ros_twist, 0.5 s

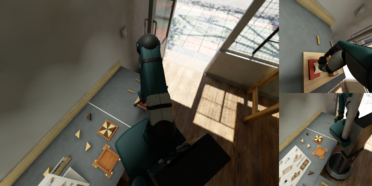R 397 -124 108, -3 -11 -99, 97 -22 -1, 16, tips 15 25 124, 15 67 125, 6 45 63. Base. Head -31 58. Camera 0 137 958, 46 -28 -84, -52 -86 0

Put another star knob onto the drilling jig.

twist: {linear: {x: 0.018, y: -0.230, z: 0.001}, angular: {x: -0.01, y: 0.00, z: -0.49}}
gripper: {position: 0.001}
thumb: {thumb_x: 0.000, thumb_y: 0.000, thumb_z: 0.000}
index: {index_x: 0.000, index_y: 0.000, index_z: 0.000}
middle: {middle_x: 0.000, middle_y: 0.000, middle_z: 0.000}
cmd_vel: {linear: {x: 0.000, y: 0.000}, angular: {z: 0.000}}
head: {pan: 0.00, tilt: 0.00}
